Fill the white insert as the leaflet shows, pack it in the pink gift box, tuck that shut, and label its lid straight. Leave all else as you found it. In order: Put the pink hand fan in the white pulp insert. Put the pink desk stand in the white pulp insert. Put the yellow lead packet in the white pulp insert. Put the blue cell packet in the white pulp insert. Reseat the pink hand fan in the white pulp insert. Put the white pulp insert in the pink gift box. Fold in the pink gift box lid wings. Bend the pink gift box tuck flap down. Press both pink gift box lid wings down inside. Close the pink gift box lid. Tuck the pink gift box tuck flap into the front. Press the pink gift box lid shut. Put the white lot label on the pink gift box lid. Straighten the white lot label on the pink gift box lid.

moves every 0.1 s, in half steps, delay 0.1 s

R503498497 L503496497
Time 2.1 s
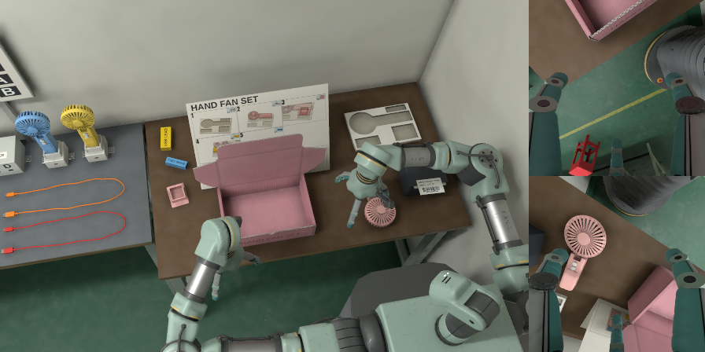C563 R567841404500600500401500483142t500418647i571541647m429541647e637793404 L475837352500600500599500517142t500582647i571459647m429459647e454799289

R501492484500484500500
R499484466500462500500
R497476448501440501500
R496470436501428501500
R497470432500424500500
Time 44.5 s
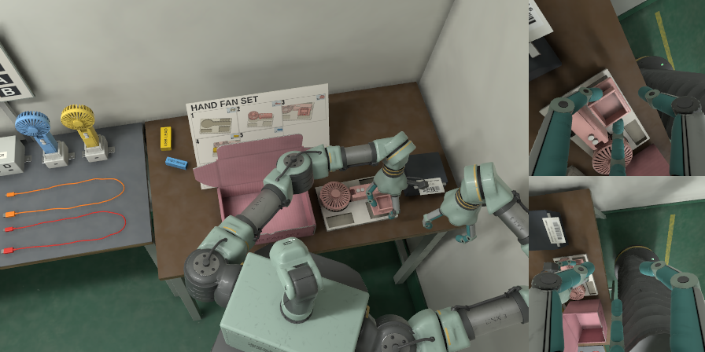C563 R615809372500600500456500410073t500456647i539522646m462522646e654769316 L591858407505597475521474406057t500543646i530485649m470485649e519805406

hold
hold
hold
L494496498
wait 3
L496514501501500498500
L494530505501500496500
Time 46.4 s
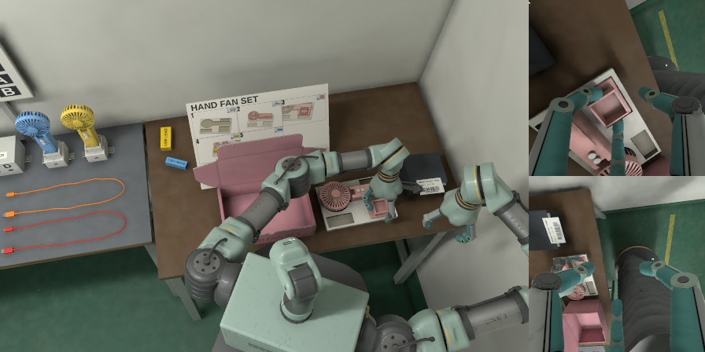C563 R615809372500600500456500410073t500456647i539522646m462522646e654769316 L590868408506597475520474405057t500543646i530485649m470485649e518811406

hold
Li495501499m505501499
Li499500500m501500500
Lt500502500i501499500m499499500
Lt500503500i502498500m498498500
Lt500505500i503498499m497498499
Lt500508500i509494499m491494499
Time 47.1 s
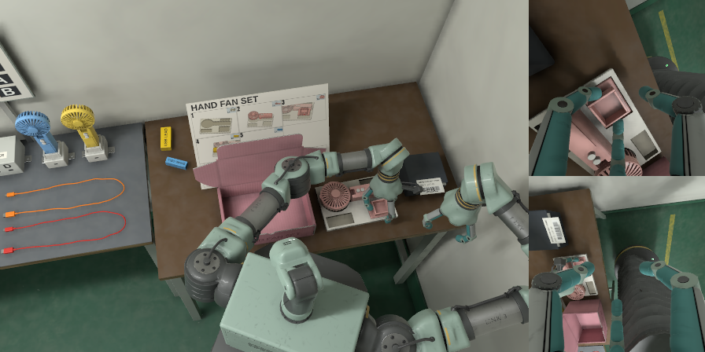C563 R615809372500600500456500410073t500456647i539522646m462522646e654769316 L590868408506597475520474405060t500544646i531484649m468484649e518811406

Lt500515500i517489498m484489498
Lt500521500i520487498m480486498
Lt500514500m485490499
Lt500505500
Lt500497500i503498500m497498500
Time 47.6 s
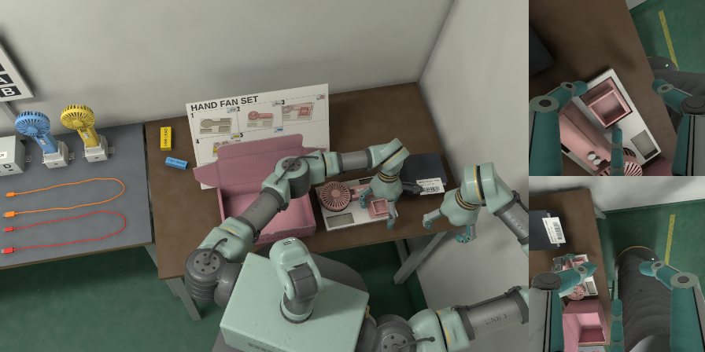C563 R615809372500600500456500410073t500456647i539522646m462522646e654769316 L590868408506597475520474405105t500565647i551472647m449471647e518811406

Lt500495500
hold
L496496499i499500500
L496492499
L496486499
L496454499
L494406500502498501500
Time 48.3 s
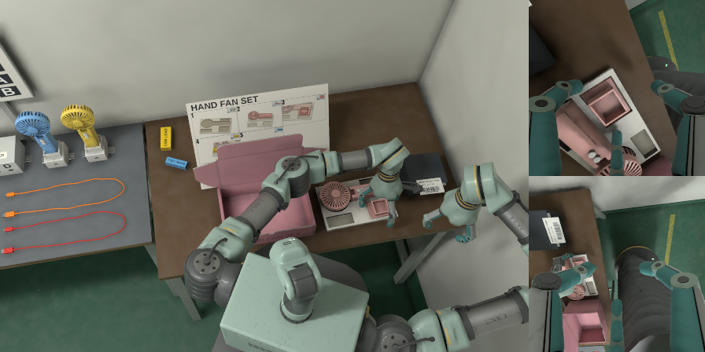C563 R615809372500600500456500410073t500456647i539522646m462522646e654769316 L590867408506597475520474405106t500561647i553470647m447470647e518811406

L486364506506496506500
L471342512512492516500e508384509
L457338518518490524500e508372500
L449336524520488529500e516362488
L444338524523486532500
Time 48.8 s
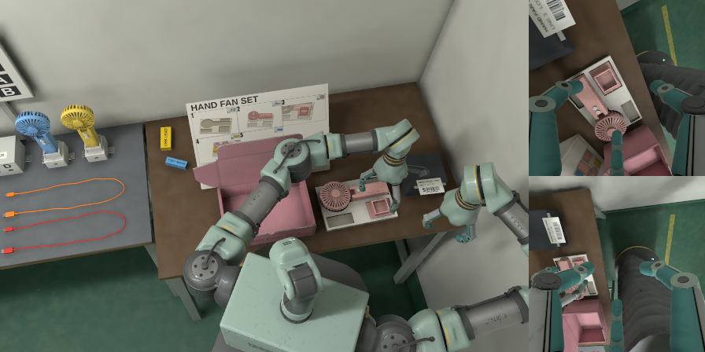C563 R615809372500600500456500410073t500456647i539522646m462522646e654769316 L585837412497599484527485405106t500561647i553470647m447469647e517788408

L444338526523484534500
L436340524521482532500
L426346521521480526500
L405364516517476514500
L382392509512470502500
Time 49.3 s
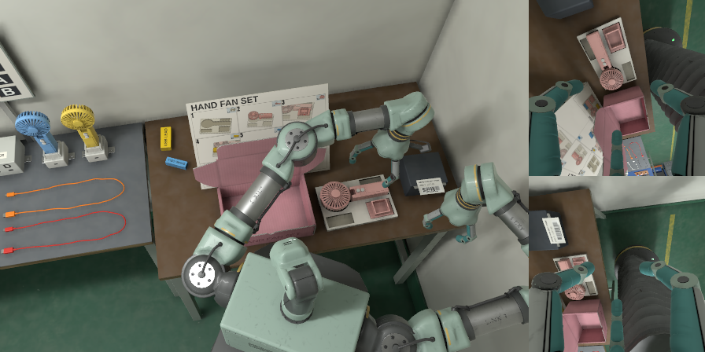C563 R616809371500600500456500410073t500456647i539522646m462522646e654769316 L574809417480598496539504408106t500561647i553470647m447469647e518765403

L360416505505466489500
L345434500502462480500
L335442497500460475500
L331446491498458472500e300510551
L329448491499456470500
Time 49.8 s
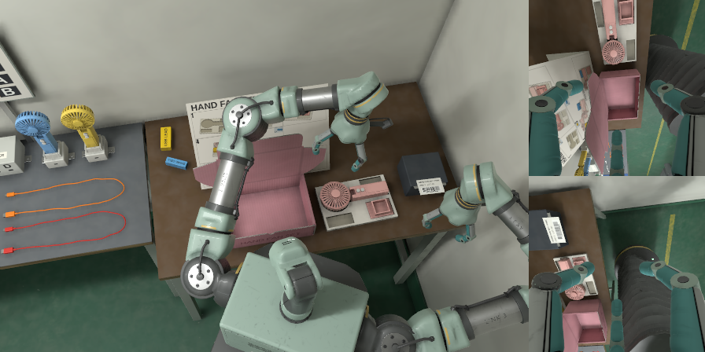C563 R615809372500600500456500410073t500456647i539522646m462522646e654769316 L546793417490599496560502420106t500561647i553470647m447469647e488755414

L330448489499456470500
L329450491499456470500
L329450491499458470500
L328450493499458470500e319536471
L328450493499458470500e325538456
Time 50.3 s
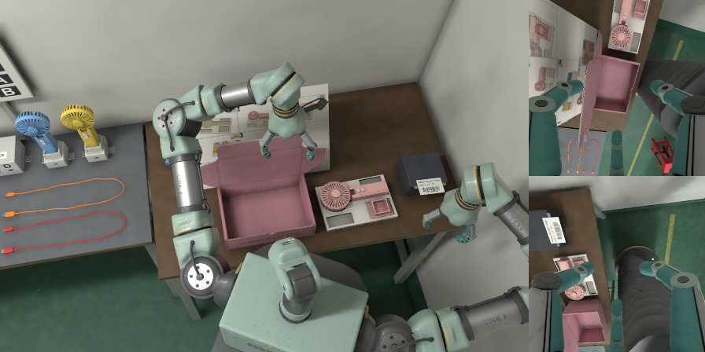C563 R615809372500600500456500410073t500456647i539522646m462522646e654769316 L513783415513599496580487441106t500561647i553470647m447469647e448759417

L331450491499456470500
L332450489499456470500
L332450489501458471500
L332450489501458471500
L332450489500458473500
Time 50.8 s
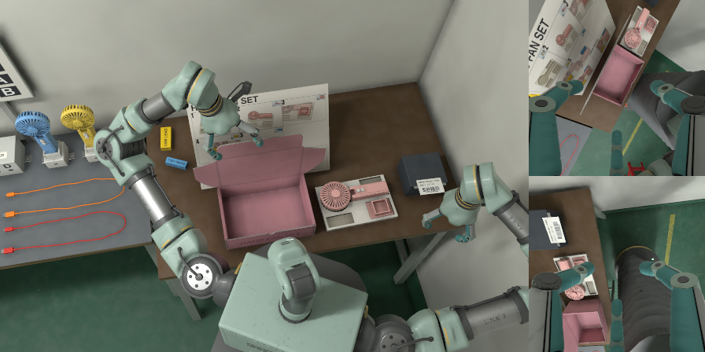C563 R615809372500600500456500410073t500456647i539522646m462522646e654769316 L480773414534594503589469467106t500561647i553470647m447469647e414766404

L334450488498458472500
L335452490499456470500
L336458495499450470500
L348474503496444474500
L377504518490434478500
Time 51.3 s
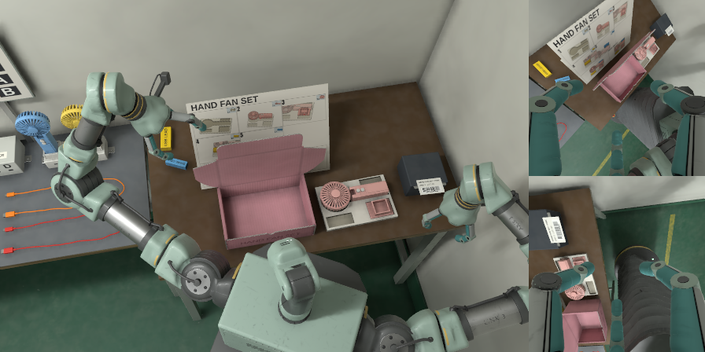C563 R615809372500600500456500410073t500456647i539522646m462522646e654769316 L447763413550585516587450495106t500561647i553470647m447469647e391772383

L410536533483424482500
L444562545477418487500
L467576553475416492500
L479582554473416494500
L483584555473416494500
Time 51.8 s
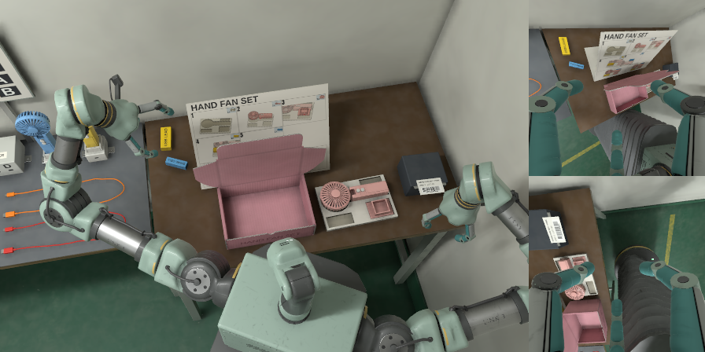C563 R615809372500600500456500410073t500456647i539522646m462522646e654769316 L431773421546583531570444545106t500561647i553470647m447469647e383782372

L485586556473416492500
L484586558475416492500
L484586558475416494500
L484586558473416494500
L486586558475416494500
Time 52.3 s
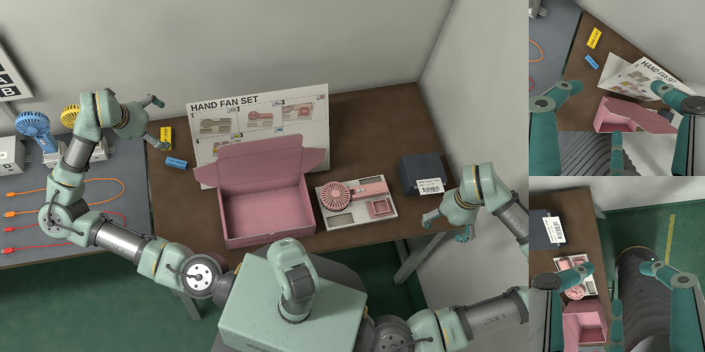C563 R615809372500600500456500410073t500456647i539522646m462522646e654769316 L426793435528589537523456587106t500561647i553470647m447469647e381787368

L486586558477416493500
L485586560478414495500
L485588560480414496500
L485588560484414499500
L483588560485414502500
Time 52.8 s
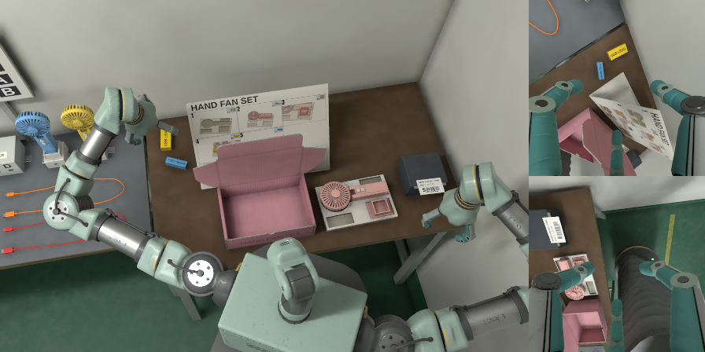C563 R615809372500600500456500410073t500456647i539522646m462522646e654769316 L423809446512593534473470592106t500561647i553470647m447469647e383787372

L486586558485412502500e533496554
L485586560486412504500e538496560
L485586560486412504500e544496566
L483586560486412504500
L483586562486412504500
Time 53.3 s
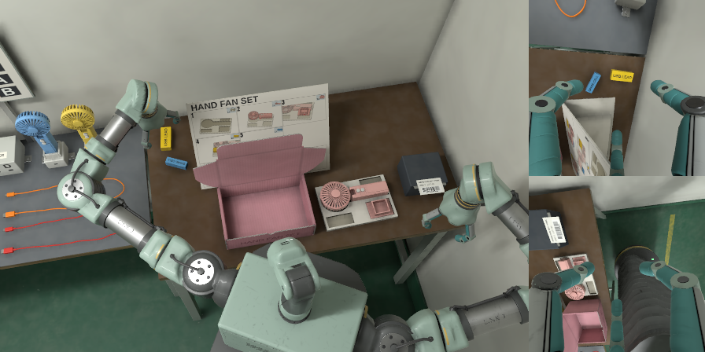C563 R615809372500600500456500410073t500456647i539522646m462522646e654769316 L419828458492597524425478563106t500561647i553470647m447469647e389787383

L483586562486412504500
L483588562486414504500
L484588558488418505500
L484590550491428503500
L487580536492444504500
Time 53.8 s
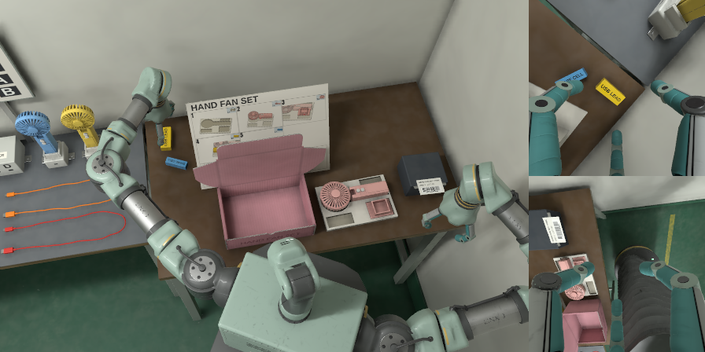C563 R615809372500600500456500410073t500456647i539522646m462522646e654769316 L415846471481598505403480512106t500561647i553470647m447469647e402789399

L492554518
L496526507
hold
hold
hold
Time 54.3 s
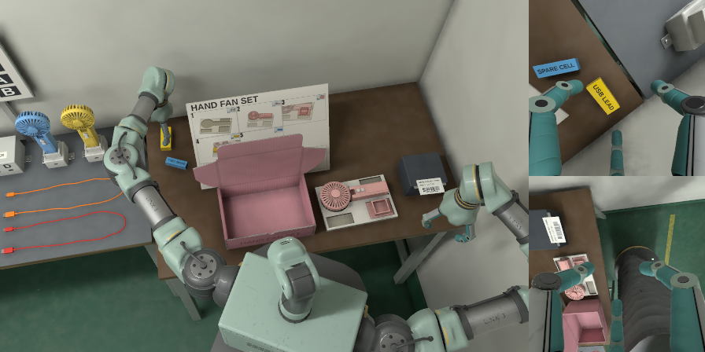C563 R615809372500600500456500410073t500456647i539522646m462522646e654769316 L413855474479598499402479494106t500561647i553470647m447469647e410794406

hold
hold
L503496499
L504496499
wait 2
L503496497
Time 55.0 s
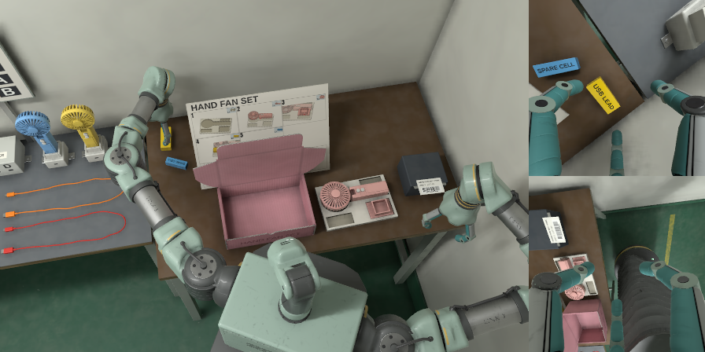C563 R615809372500600500456500410073t500456647i539522646m462522646e654769316 L414855475479598499402479494106t500561647i553470647m447469647e410794406

hold
hold
hold
L498522499500498500500
L496548501
L494566500
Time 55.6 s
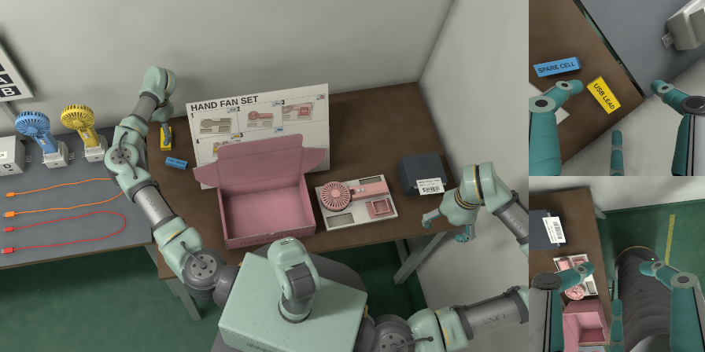C563 R615809372500600500456500410073t500456647i539522646m462522646e654769316 L414856475479598499402479494106t500561647i553470647m447469647e411796406

L494568500
L494558498
L497544497
L497526497
hold
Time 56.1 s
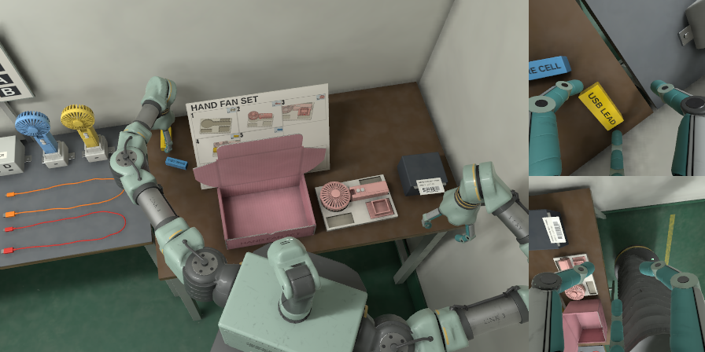C563 R615809372500600500456500410073t500456647i539522646m462522646e654769316 L413868475479598498402479493106t500561647i553470647m447469647e412801407

hold
hold
hold
Li491505500m509505500
Li486508500m514508500
Lm514508500
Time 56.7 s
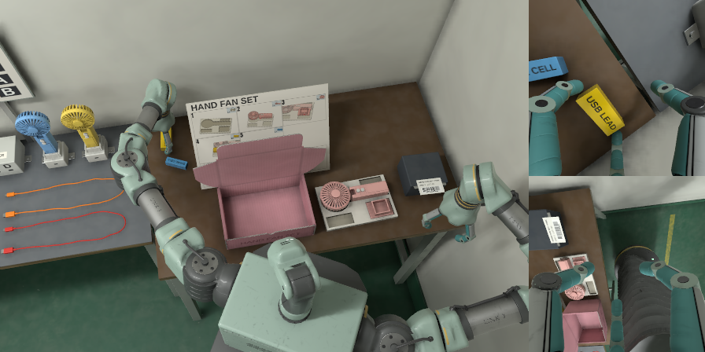C563 R615809372500600500456500410073t500456647i539522646m462522646e654769316 L412870475479598499402479493104t500561647i552471647m448470647e412802407

Li489506500m512507500
Li487504500m514505499
hold
Lm513502499
hold
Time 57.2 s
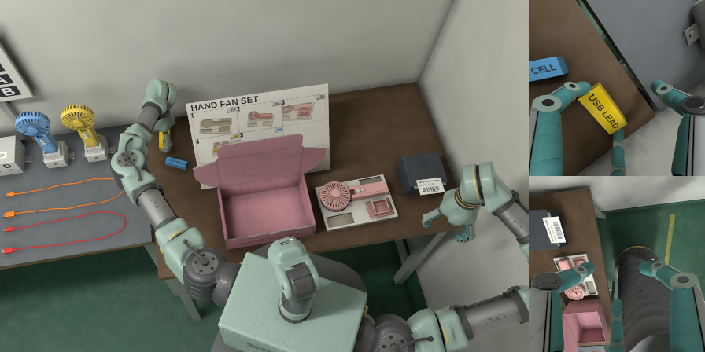C563 R615809372500600500456500410073t500456647i539522646m462522646e654769316 L412870475479598499402479493092t500561647i546477647m455477647e412802407

hold
R501468530500486500500 L501482498
R504436562500472500500 L501466496
R504410587500462500500 L501436496500504500500
R504400595500458500500 L502410494500512500500
R503398597500456500500 L502392486500532500500
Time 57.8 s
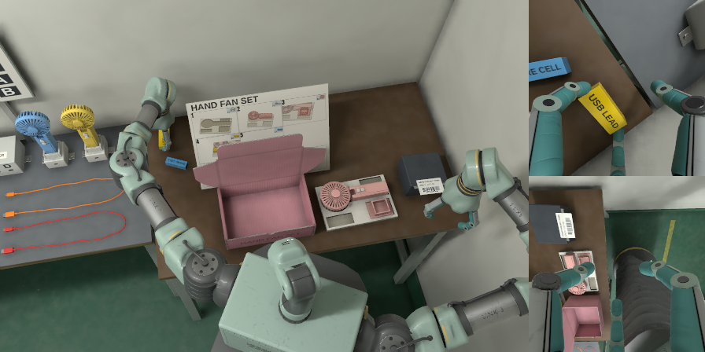C563 R615802379500600500466500406073t500456647i539522646m462522646e650763322 L413866475479598499402479494092t500561647i545477647m455477647e412800407

R503396597503454499500 L505386478500554500500
R504398595503454499500 L505390470500570500500
R504398595503454499500 L504394468500576500500
R504400594501456498500 L503400470498578499500
R505404592501458498500 L505402470498576499500
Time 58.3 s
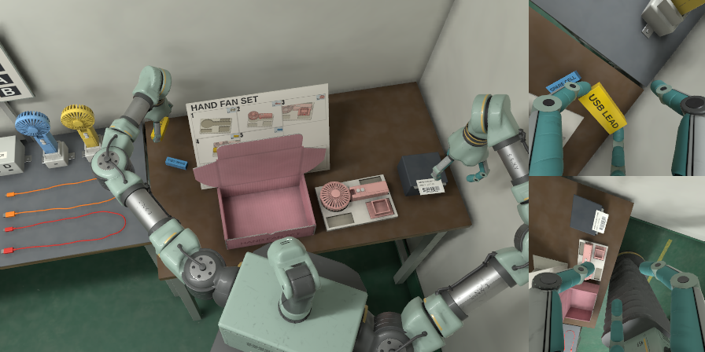C563 R616780402499600499500499400073t500456647i539522646m462522646e632743339 L413843471480598508408479532092t500561647i545477647m455477647e402788399

R504428568503470499500 L505404470498576499500
R503456539 L505400470500578500500
L506398468500580500500
L506394468500582500500
L506396468500582500500
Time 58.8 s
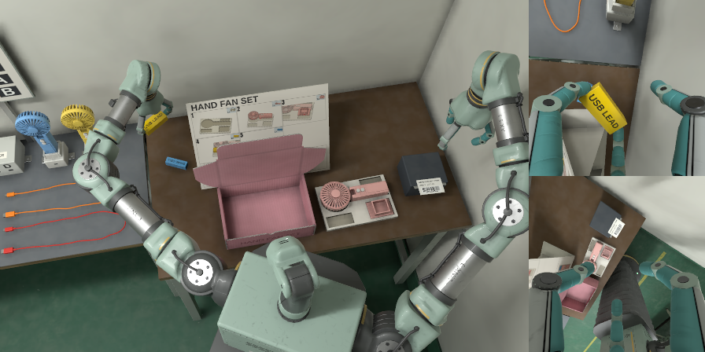C563 R616769413500600500516500401073t500456647i539522646m462522646e620736347 L414826467486598515434479572092t500561647i545477647m455477647e397783393

R503498497500498500500 L505400470500580500500
R501500498 L503424478499562502500
L502454486
hold
hold
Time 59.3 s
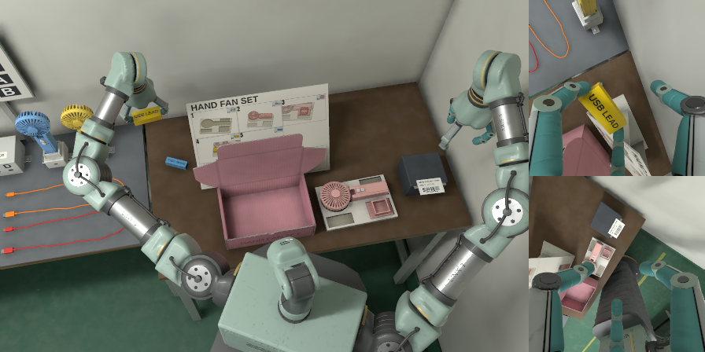C563 R616769413500600500517500401073t500456647i539522646m462522646e619736347 L415809462495598520474479594092t500561647i545477647m455477647e394777389

L501494496
hold
hold
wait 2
R502498492 L501496496
hold
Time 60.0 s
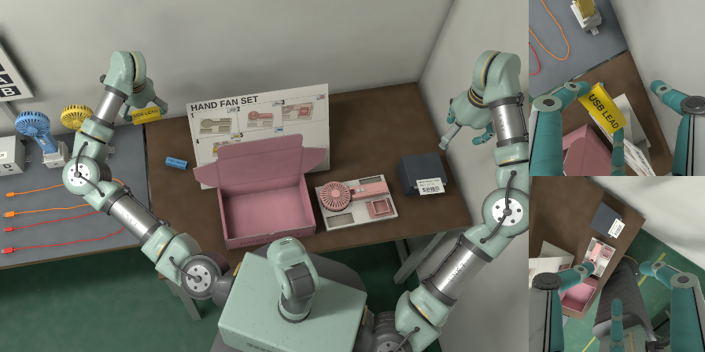C563 R616769413500600500517500401073t500456647i539522646m462522646e619736347 L415808462495598520476479595092t500561647i545477647m455477647e394777389

hold
hold
hold
hold
B501494506
B502481518
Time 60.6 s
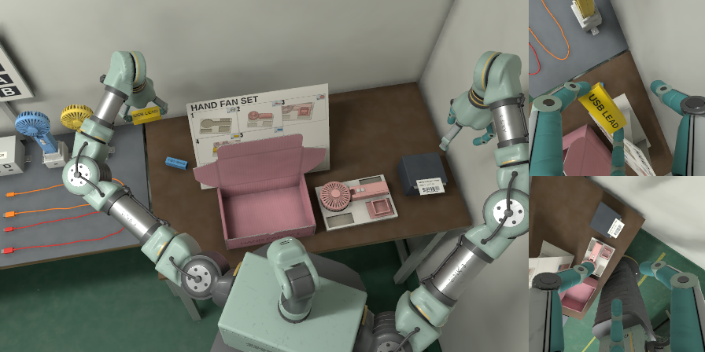C563 R616769412500600500517500401073t500456647i539522646m462522646e620736347 L415808462495598520476479595092t500561647i545477647m455477647e394777389

B505465533
B507453545
B508446551
L508494497 B508445552
B508449548
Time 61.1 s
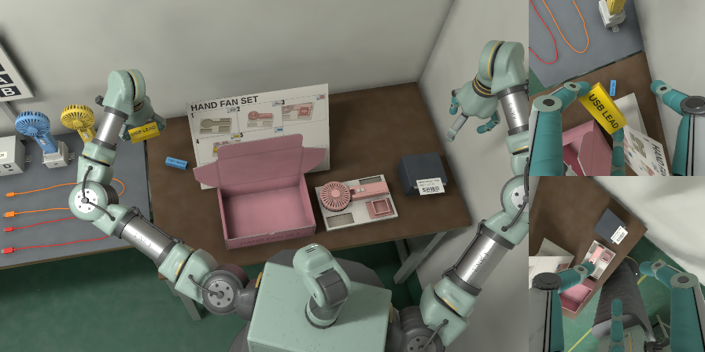C563 R623769422500600500531500405073t500456647i539522646m462522646e637736359 L416807442491598519463479590092t500561647i545477647m455477647e407777364

B506459540
B504473527
B502489512
hold
hold
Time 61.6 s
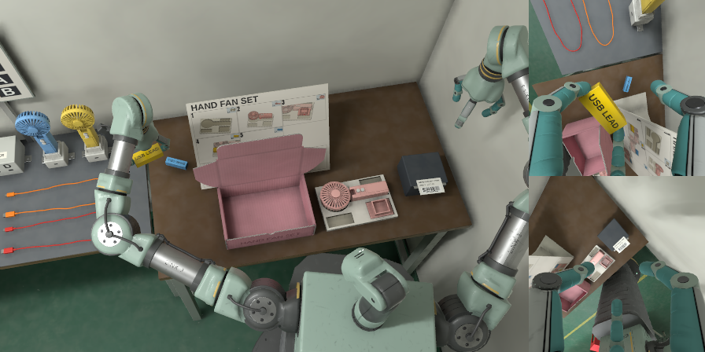C563 R625769430500600500541500409073t500456647i539522646m462522646e643736368 L418808428489598518454479586092t500561647i545477647m455477647e415777352

hold
hold
hold
hold
hold
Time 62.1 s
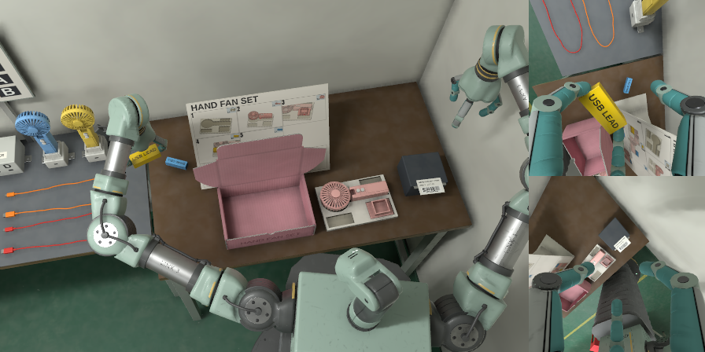C563 R624769430500600500541500409073t500456647i539522646m462522646e643736367 L416808428490598518454479586092t500561647i545477647m455477647e414777352

hold
hold
hold
hold
hold
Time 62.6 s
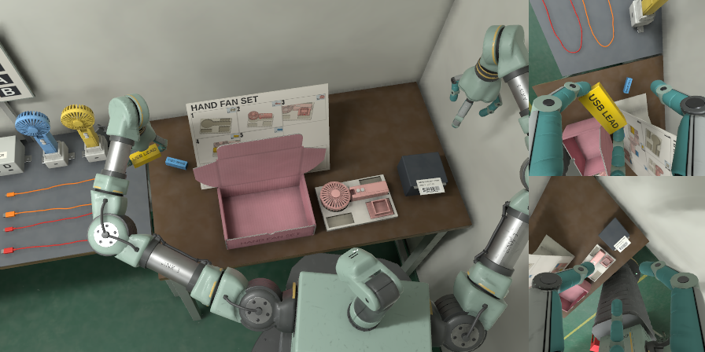C563 R623769430500600500541500409073t500456647i539522646m462522646e643736367 L416808428490598518454479586092t500561647i545477647m455477647e414777352

L519502450501526498500
L535508402501550494500
L547512360504570490500
L552514347502578489500
L555514342502582489500
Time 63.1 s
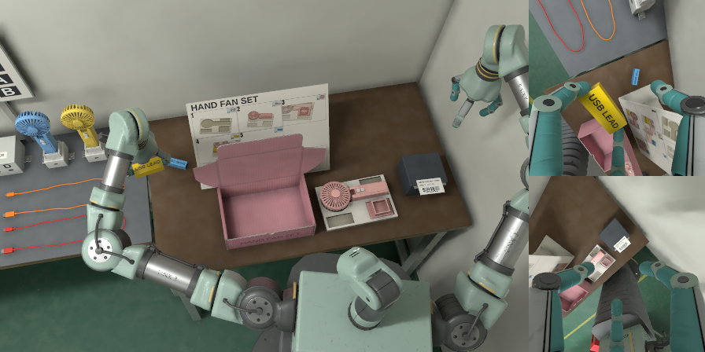C563 R624769430500600500541500409073t500456647i539522646m462522646e643736367 L421810417496598520472479594092t500561647i545477647m455477647e410782342

L558514345502582489500
L558516345502582489500
L558516348500582488500e495560405
L563518356502584489500e500556413
R500498496 L573518371502584489500e503550431
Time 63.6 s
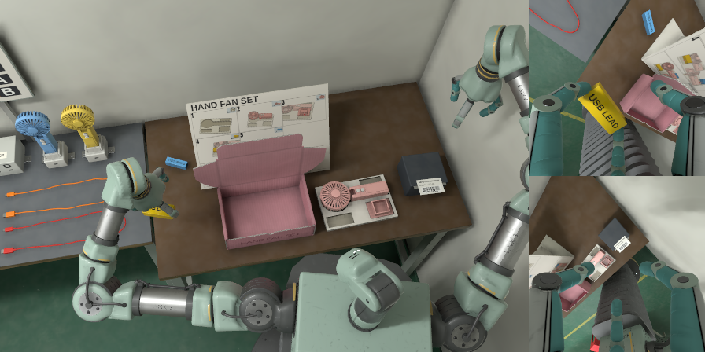C563 R624769430500600500541500409073t500456647i539522646m462522646e643736367 L432813387514597520524477594092t500561647i545477647m455477647e406795319

L591522406502586492500
L610522443506586494500
L630524484508586495500
L643526513510584495500
L650528527510584495500
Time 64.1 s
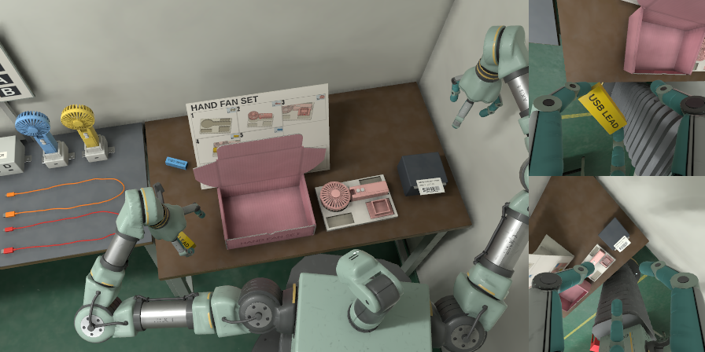C563 R624769430500600500541500409073t500456647i539522646m462522646e643736368 L454819370528596510575472560092t500561647i545477647m455477647e406799316

L654528532511584493500
L658528534511584493500
L658528534511584493500e534400643
L659528535511584493500
L658530537511584493500
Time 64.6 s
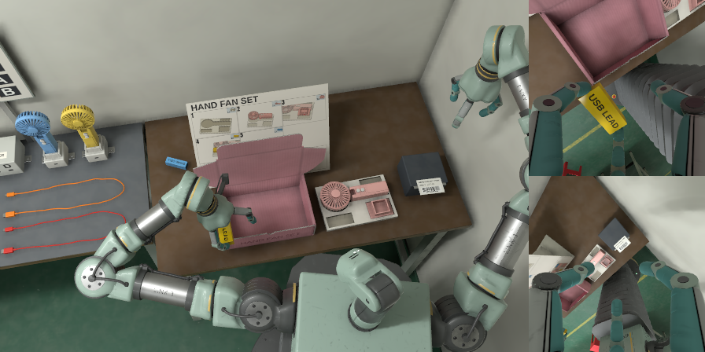C563 R624769430500600500541500409073t500456647i539522646m462522646e643736367 L481824377533595500594468513092t500561647i545477647m455477647e408786335

L659530535511584493500
L659532535513584494500
L659532535514584492500e633452669
L659534535513584494500
L659540535511584497500
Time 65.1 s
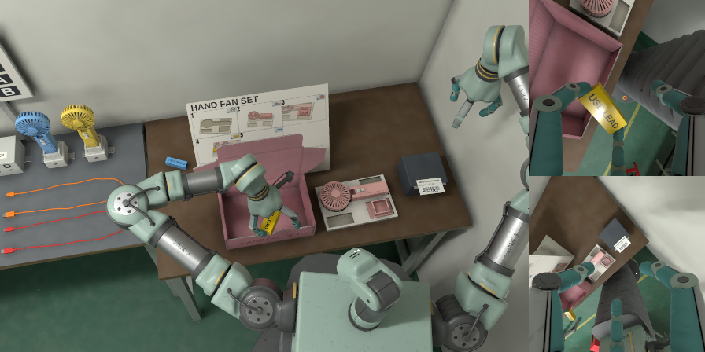C563 R624769430500600500541500409073t500456647i539522646m462522646e643736367 L511830385531594488584467457092t500561647i545477647m455477647e426770369

L658548534511582502500
L656560533510580506500
L654570529510578511500
L648578528509574515500
L636582523508568517500
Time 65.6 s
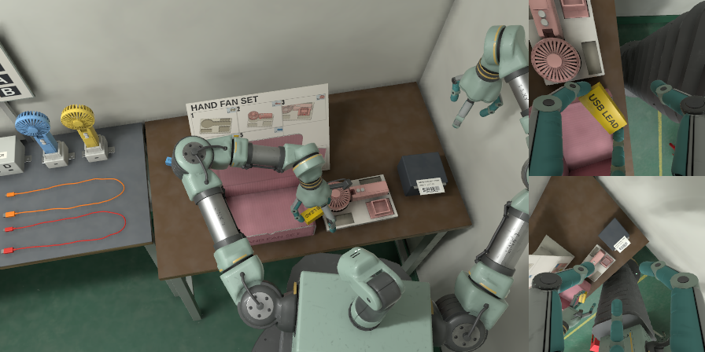C563 R624769430500600500541500409073t500456647i539522646m462522646e644736367 L544842393517596478544473414092t500561647i545477647m455477647e470769401

L600586517509550512500
L560582509506532506500e602540521
L525560501503514502500
L506532499
hold
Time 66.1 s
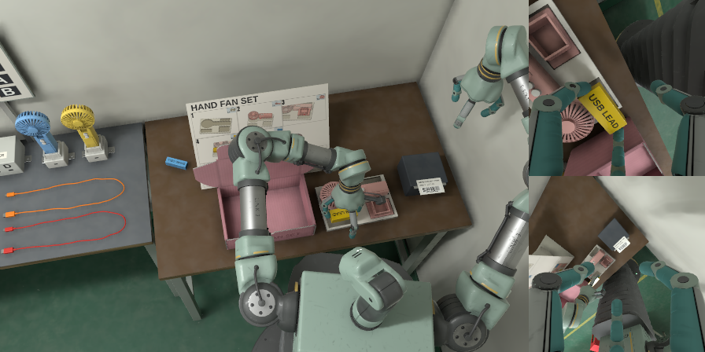C563 R625769430500600500541500409073t500456647i539522646m462522646e644736367 L560857396504598479520478405092t500561647i545477647m455477647e491774406

L498502499
hold
hold
hold
hold
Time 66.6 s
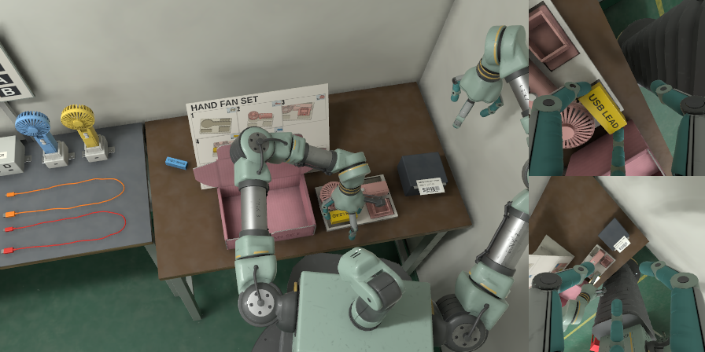C563 R624769430500600500541500409073t500456647i539522646m462522646e644736367 L560859396504598479520479404092t500561647i545477647m455477647e492775406

L494498499
hold
hold
hold
hold
L499514502494500494500
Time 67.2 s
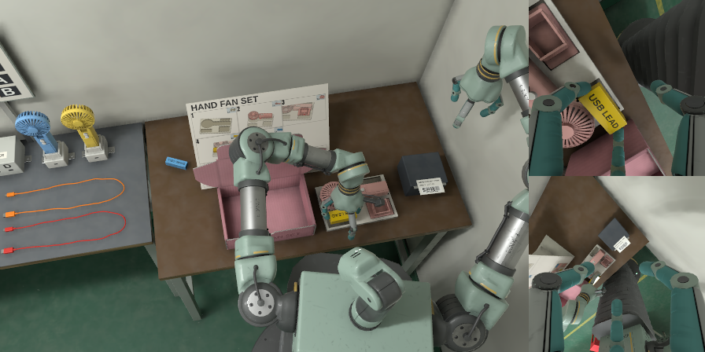C563 R624769430500600500541500409073t500456647i539522646m462522646e644736367 L559859396504598479520479404092t500561647i545477647m455477647e491775406

L497528505486502489500
L495534509479502485500
L493528507479502485500
L495520504484500488500
L497512501
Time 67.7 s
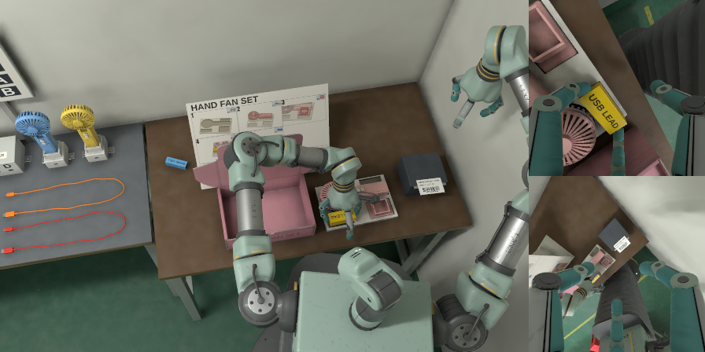C563 R624769430500600500541500409073t500456647i539522646m462522646e644736367 L559865397512594468517466407092t500561647i545477647m455477647e487784407

L498506499
L497502498
L494500501
L492500502
L492500502502500501500
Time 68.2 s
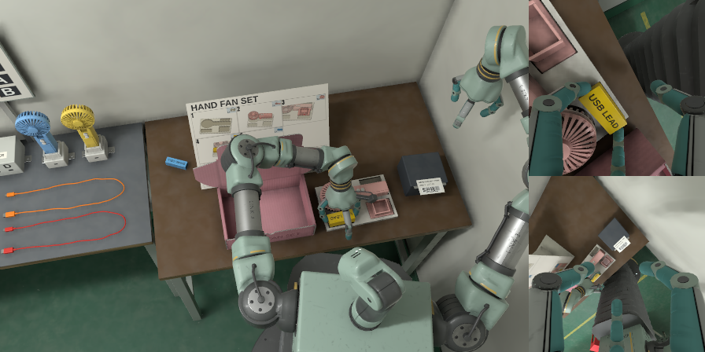C563 R624769430500600500541500409073t500456647i539522646m462522646e644736367 L559866398513593467517465408092t500561647i545477647m455477647e486786407

L494502499503500502500
L499504494510500506500
L504508490518500513500
L506512490523500516500
L507512488523500516500
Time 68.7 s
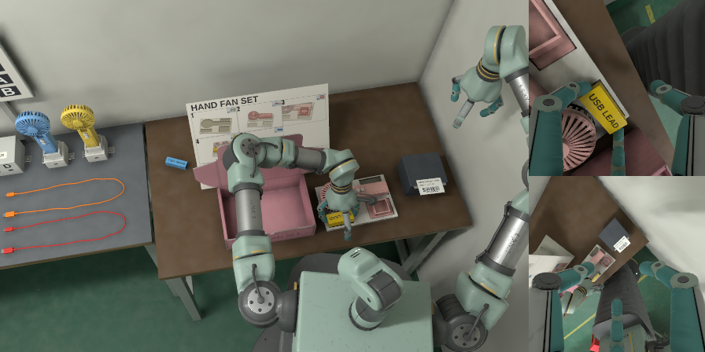C563 R624769430500600500541500409073t500456647i539522646m462522646e644736367 L558867397509596472518471406092t500561647i546478647m455478647e487784407

L505508491519500512500
hold
hold
hold
hold
